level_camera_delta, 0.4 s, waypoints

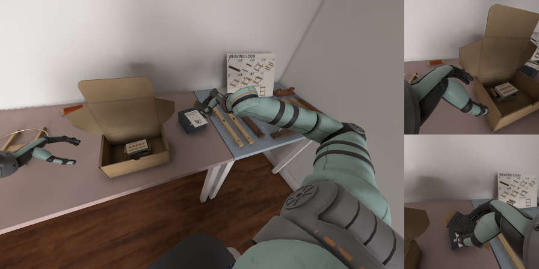R 45 324 447, -63 76 18, 21 -6 98, 45, tips 13 10 104, 17 68 105, 3 68 105. L -364 392 247, 69 65 30, 39 1 -92, 64, tips 12 -1 104, 18 -77 106, 3 -78 105. Base. Camera 531, 8 73 67, 99 -11 0

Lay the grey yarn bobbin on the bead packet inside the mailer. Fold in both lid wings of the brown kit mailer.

R420520460500491487486t500513498i500492499m500494499 L472500490499501498501t500500500m500500501 B500501500
